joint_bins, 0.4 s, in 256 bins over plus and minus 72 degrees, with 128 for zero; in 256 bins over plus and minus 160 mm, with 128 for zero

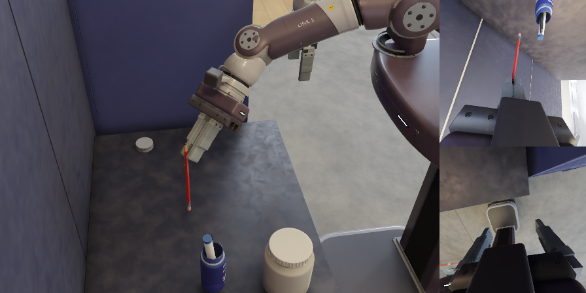R joints -2 1 20 127 0 33 2, 328 -181 248, 0 0 -100, 0 -100 0, 94. L joints -10 14 52 49 -55 43 -97, 646 214 337, 59 46 -67, -62 78 0, 5. Torso joints 702. Camera 693 880 944, -11 -74 -66, -99 15 0

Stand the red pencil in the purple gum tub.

128 128 128 128 128 128 128 255 138 110 135 144 131 117 124 1 128
